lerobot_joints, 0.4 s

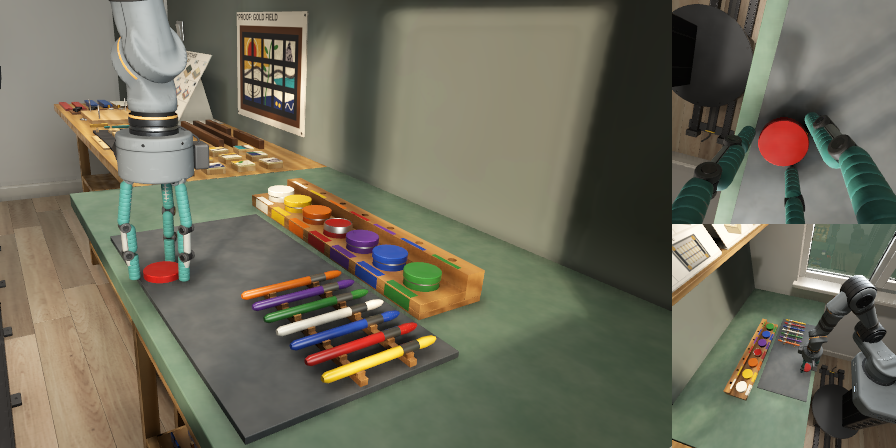R joints 59 -85 31 136 -3 14 53, 376 -17 825, 0 0 -100, 52 86 0, 66. Torso joints 736. Base. Camera 183 -732 1158, 54 77 -34, 83 -56 5
{"j1.pos": 59.0, "j2.pos": -85.2, "j3.pos": 31.4, "j4.pos": 136.3, "j5.pos": -2.7, "j6.pos": 14.3, "j7.pos": 52.9, "grip.pos": 51, "t1.pos": 736.2, "forward.pos": 0.0, "left.pos": 0.0, "turn_left.pos": 0.0}

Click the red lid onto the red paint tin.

{"j1.pos": 59.0, "j2.pos": -85.3, "j3.pos": 31.3, "j4.pos": 136.4, "j5.pos": -2.7, "j6.pos": 14.3, "j7.pos": 53.3, "grip.pos": 20, "t1.pos": 736.2, "forward.pos": 0.0, "left.pos": 0.0, "turn_left.pos": 0.0}
